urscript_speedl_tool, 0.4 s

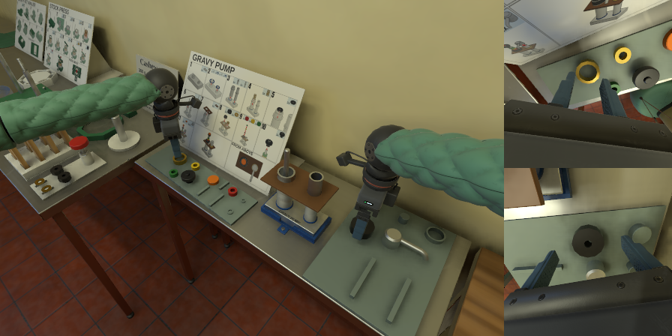R 248 579 450, 0 100 0, 53 0 85, 101. L -247 578 725, 0 100 0, 27 0 -96, 40. Base. Camera 637, -2 68 74, 100 3 0

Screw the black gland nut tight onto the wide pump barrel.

speedl(in_tool([0.000, 0.000, 0.071, 0.00, 0.00, 0.00]), a=5) # right
rq_move(98) # right
speedl(in_tool([0.001, -0.001, 0.001, 0.00, 0.00, 0.00]), a=5) # left
rq_move(162) # left
set_base([0.000, 0.000, 0.000])
